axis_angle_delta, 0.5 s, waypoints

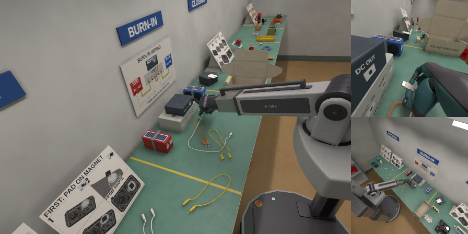R 577 -398 39, 45 -17 -88, -42 -91 -3, 0, tips 16 35 104, 20 60 105, 7 32 70, -8 29 63, -17 31 56. Base. Camera 373 633 785, 29 -76 -58, -96 -25 -15

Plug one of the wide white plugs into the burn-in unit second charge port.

position: 0.4 1.7 -0.4; rotation: -0.06 -0.10 0.99 12.3; gripper: 0.0; thumb: 0.2 1.2 -0.7; index: 0.1 -1.3 -0.8; middle: 0.0 0.0 0.1; ring: -0.1 0.1 0.0; little: 0.1 0.0 0.1
base: 0.0 0.0 0.0
